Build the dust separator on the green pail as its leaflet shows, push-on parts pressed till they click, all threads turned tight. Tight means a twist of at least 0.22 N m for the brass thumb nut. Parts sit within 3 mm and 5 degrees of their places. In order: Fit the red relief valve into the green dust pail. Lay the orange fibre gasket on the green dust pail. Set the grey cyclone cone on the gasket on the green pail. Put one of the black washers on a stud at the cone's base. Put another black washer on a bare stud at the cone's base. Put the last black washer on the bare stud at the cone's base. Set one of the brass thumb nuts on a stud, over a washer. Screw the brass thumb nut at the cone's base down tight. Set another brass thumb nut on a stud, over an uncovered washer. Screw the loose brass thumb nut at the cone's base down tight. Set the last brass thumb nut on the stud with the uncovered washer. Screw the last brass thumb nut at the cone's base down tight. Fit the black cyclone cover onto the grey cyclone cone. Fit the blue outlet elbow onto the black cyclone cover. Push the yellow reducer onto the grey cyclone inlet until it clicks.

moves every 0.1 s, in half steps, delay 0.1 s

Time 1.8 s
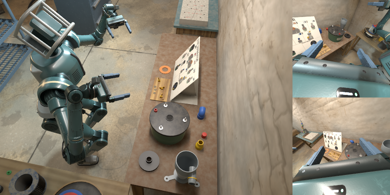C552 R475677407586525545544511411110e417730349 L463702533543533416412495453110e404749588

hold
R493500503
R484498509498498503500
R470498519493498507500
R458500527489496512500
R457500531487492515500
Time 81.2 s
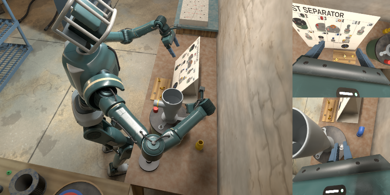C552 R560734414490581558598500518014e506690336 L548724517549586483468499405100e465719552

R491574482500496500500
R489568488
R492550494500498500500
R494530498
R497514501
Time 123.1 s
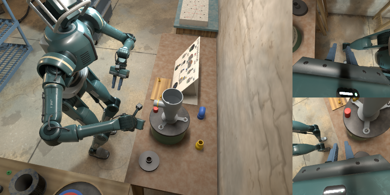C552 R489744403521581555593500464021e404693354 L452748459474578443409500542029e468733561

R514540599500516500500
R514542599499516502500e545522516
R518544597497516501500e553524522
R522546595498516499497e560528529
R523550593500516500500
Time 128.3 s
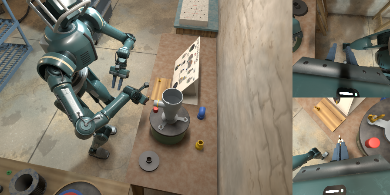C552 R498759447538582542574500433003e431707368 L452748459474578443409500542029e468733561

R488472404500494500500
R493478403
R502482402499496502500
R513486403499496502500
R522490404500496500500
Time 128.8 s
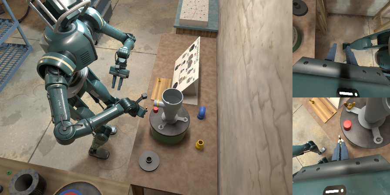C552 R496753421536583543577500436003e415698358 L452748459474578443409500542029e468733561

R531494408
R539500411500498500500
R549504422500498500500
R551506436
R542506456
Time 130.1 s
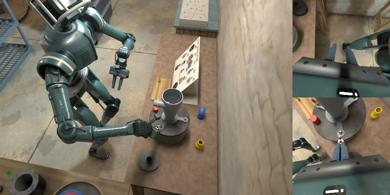C552 R512753393535582544578500437003e418699359 L452748459474578443409500542029e468733561

R513500513e514496505
R516500518
R520500521
R521502522
R518502520
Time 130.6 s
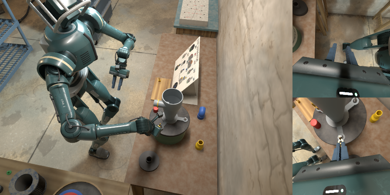C552 R515753396535582544578500437003e422699361 L452748459474578443409500542029e468733561

R514502515
R509506508
R505508503
R502512501
R500514500
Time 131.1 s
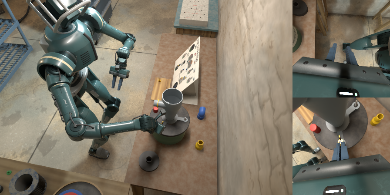C552 R519754400535582544578500437003e426700363 L452748459474578443409500542029e468733561

R500516500
R500516500
R500512500
hold
R498510499
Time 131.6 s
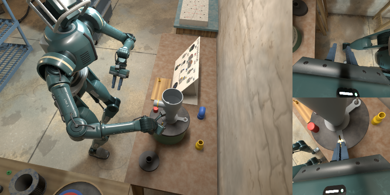C552 R519757400535582544578500437003e426701363 L452748460474578443409500542029e468733561

hold
hold
R500504500
R500502500499500502540
R500500500499500502540
R500498500500500500538
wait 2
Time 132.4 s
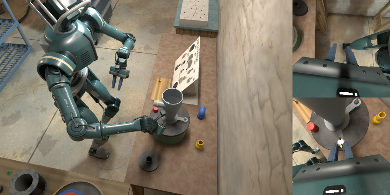C552 R519757400535583544578500437024e426701363 L452748459474578443409500542029e468733561

hold
hold
hold
hold
R504500501504504498500
R508498503507508493500
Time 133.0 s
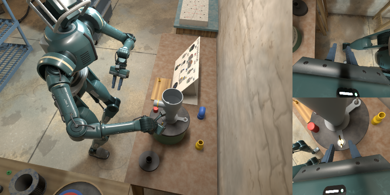C552 R519757400536582544578500437044e426701363 L452748459474578443409500542029e468733561

R512496503512512489500
R515494506513514487500
R514496505512512489500
R511496505510510490500
R513498509
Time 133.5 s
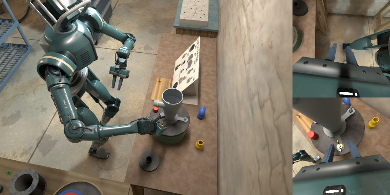C552 R522756401548574548571500429044e423703362 L452748459474578443409500542029e468733561

R517500514
R527500514
R534500506
R533500494
R528500480
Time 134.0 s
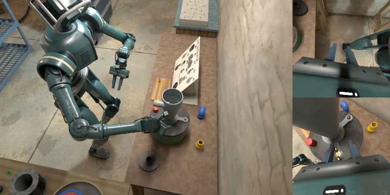C552 R529756403550572548570500428044e427705365 L452748459474578443409500542029e468733561

R517500468
R503502461
R485502461
R473504465
R464504478
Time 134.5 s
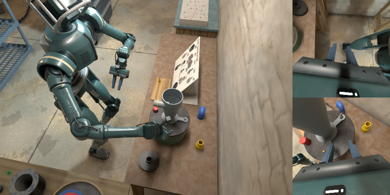C552 R530755395550572548570500428044e429705366 L452748459474578443409500542029e468733561

R459504489
R462502506
R471500521
R484500535
R496502541502498501500
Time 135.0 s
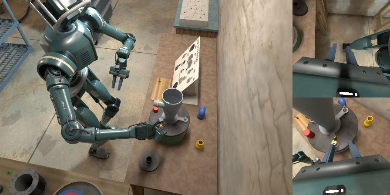C552 R521756395550572548569499428044e420704361 L452748459474578443409500542029e468733561

R512502540
R527502535
R536504525
R541504511
R536500493
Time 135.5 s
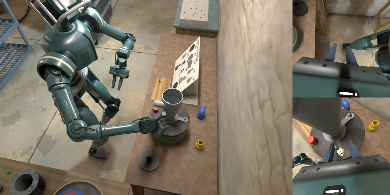C552 R526756404549572549570501429044e425705364 L452748459474578443409500542029e468733561

R529498479
R518498466
R505498460
R488500460
R475502466
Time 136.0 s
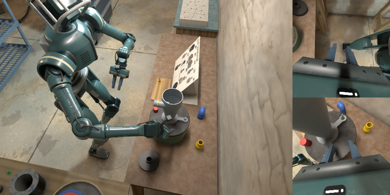C552 R531756397550572549570500429044e430706367 L452748460474578443409500542029e468733561

R465502476
R459504489e463488477
R462504506
R471500521
R484500535
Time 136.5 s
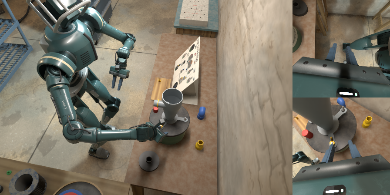C552 R522756394550572548569500428044e421704362 L452748459474578443409500542029e468733561

R496502541
R512502540
R525502534
R536502525
R540504513
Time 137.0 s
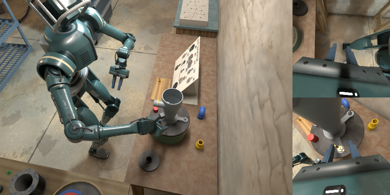C552 R524756403550572549570500428044e423704363 L452748459474578443409500542029e468733561

R536502493
R529498479
R518498466
R505498460
R489502459
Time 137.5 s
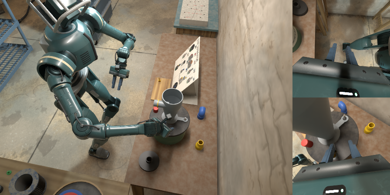C552 R531756399549572549570501429044e430706367 L452748460474578443409500542029e468733561

R476504464
R465504476
R457504488
R461504505
R471500521
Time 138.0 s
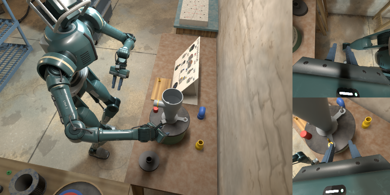C552 R524757393550572549570500428044e423705363 L452748459474578443409500542029e468733561

R482500534
R495502540
R512502540
R527504535
R536504525
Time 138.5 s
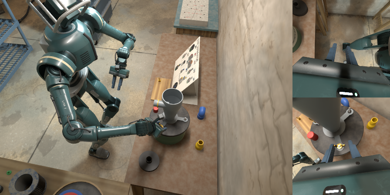C552 R522756401550572549570500428044e421704362 L452748459474578443409500542029e468733561

R540504513
R538500494
R529498479
R518498466
R505500460
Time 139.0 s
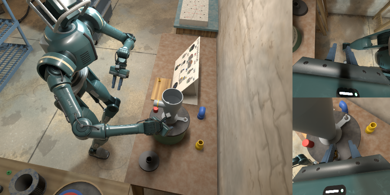C552 R531757401549572549570501429044e430706367 L452748460474578443409500542029e468733561

R488500460
R474502463
R465502476
R459504489
R461504505
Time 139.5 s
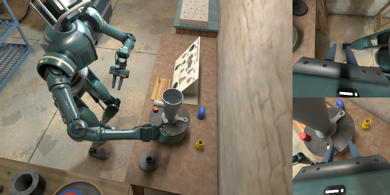C552 R526757393550572549570500428044e425706364 L452748459474578443409500542029e468733561

R469502520
R482502534
R495502540
R512502540e520496506
R525502534
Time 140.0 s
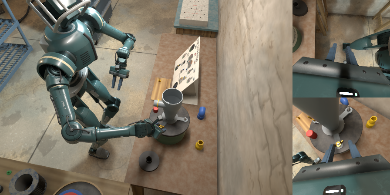C552 R521757400550572548570500428044e420705362 L452748459474578443409500542029e468733561

R529502522
R527502511
R516500501
hold
hold
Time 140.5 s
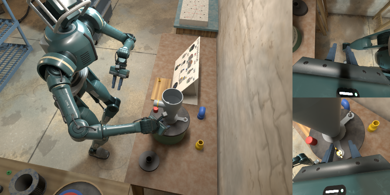C552 R526757404549572549570500429044e426705364 L452748459474578443409500542029e469733561

R493500495500494500500
R483502496500486500496
R476506496500480500500
R472510498500480500500
R479512498500486500496
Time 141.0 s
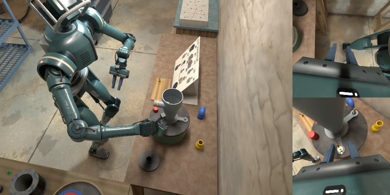C552 R523758403544572554577500437040e425706364 L452748459474578443409500542029e469733561

R491512499
R499508502500498500496
hold
R500502500
R498502499500500500496
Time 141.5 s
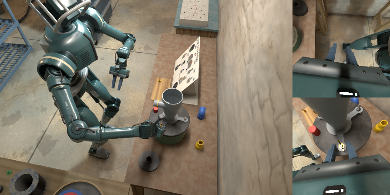C552 R521760403542572556580500440032e425707364 L452748459474578443409500542029e469733561

R500500500
R500498500500500500496
hold
R500500500500500500496
hold
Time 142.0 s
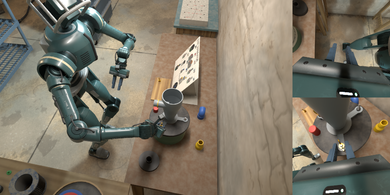C552 R521760403542572556580500440021e424707364 L452748459474578443409500542029e469733561

R500500500500500500496
hold
R500500500500500500496
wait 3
R500502500500506500500
R500502500500514500500
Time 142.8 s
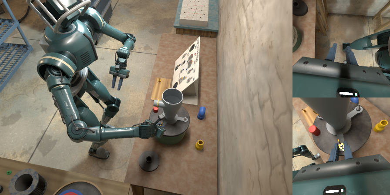C552 R521760403542572556580500440016e424707364 L452748459474578443409500542029e469733561

R500502500500520500500
R500502500500526500500
R500502500499528502500
R500502500499528502500
R500502500500528500500
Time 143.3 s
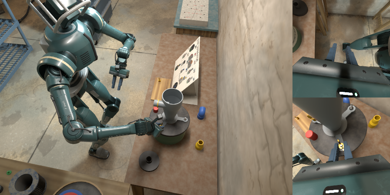C552 R521760402552572546567500426016e421705362 L452748459474578443409500542029e469733561

R500502500500528500500
R500502500500530500500
R500502500500530500500
R500502500500530500500
R500500500500530500500
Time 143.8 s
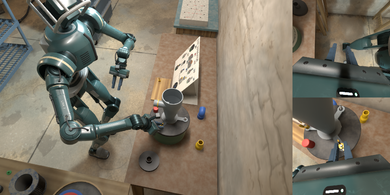C552 R521760402562572531545500411016e418703360 L452748459474578443409500542029e469733561

R500500500500530500500
R500500500500530500500
R500500500500530500500
R500500500500530500500
R502500501500526500500
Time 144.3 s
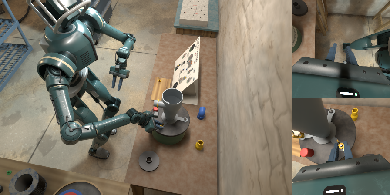C552 R521760402568572514520500402017e418705361 L452748459474578443409500542029e469733561

R502500501500520500500
R502500501500512500500
R502500501500506500506
Re504496501
hold
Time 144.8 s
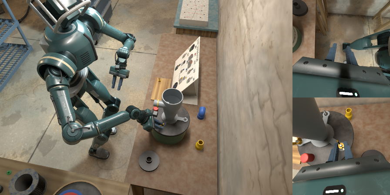C552 R521760402569572505507500400018e419707362 L452748459474578443409500542029e469733561

hold
hold
R502500501500502500511
hold
hold
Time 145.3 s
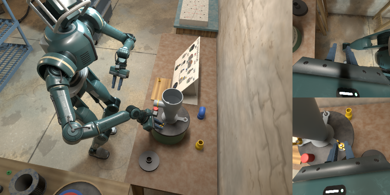C552 R521760402569572505507501400027e419707362 L452748459474578443409500542029e468733561

hold
hold
hold
R499494502 L510500510500498500500
R497486501 L521502522500494500500
R493474495 L539504539503490499500
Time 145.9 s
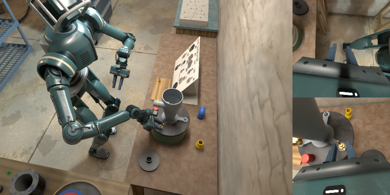C552 R521759402569572505506500400029e419707362 L454748461474578442409500540029e468733562

R489464488 L555506554504486501500
R483452476 L569510566504482501500
R480444465 L572516571504480501496
R483442454 L574520572504480498500
R487444445 L572524571504480498496
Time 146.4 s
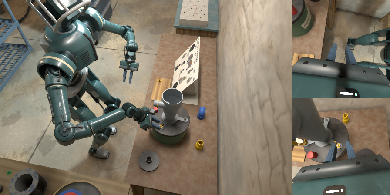C552 R517747396569572505506500400029e414701358 L470751477483580442403499526025e465728578

R495450443 L572528571506480499500
R500460447 L574530570504480501500
R503474461 L574536570504480501500
R502484475 L572540568506480499496
R501494488 L570542567506480499500
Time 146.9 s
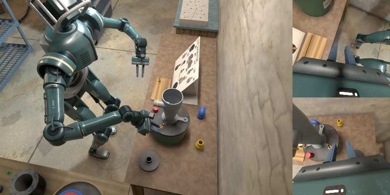C552 R516737383569572505506500400029e407694355 L490759496494582443400498507019e457722592

R501498496 L568544568506480499500
L567548565506480499500
L567552565504480498500
L565554564503480499500
L564556563504480501500
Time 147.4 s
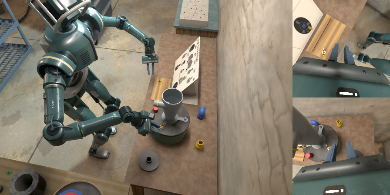C552 R516736382569572505506500400029e407694355 L509773514505585447401499489019e453720596

L560554558506482499500
L553550550506484499500
L539536539503486499500
L525522524501492498500
L510512510501496498500
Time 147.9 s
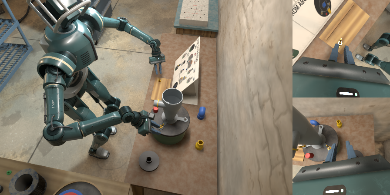C552 R516736382569572505506500400029e407694355 L522785528512586451403499474019e454722595

L503504502
hold
hold
L498504499
L495512497
L496524492500498500500
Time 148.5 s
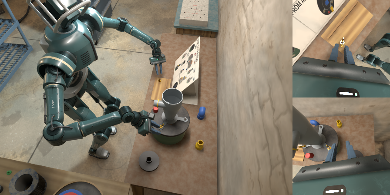C552 R516736382569572505506500400029e407694355 L523787528514586451404500473019e454723594

L498532489
L499532487
L501530488
L503520492
L502512497
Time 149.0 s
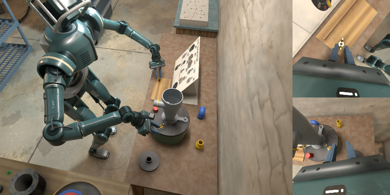C552 R516736382569572505506500400029e407694355 L522795525514586452404500473019e454726591

hold
hold
L500500500500500500481
hold
hold
hold
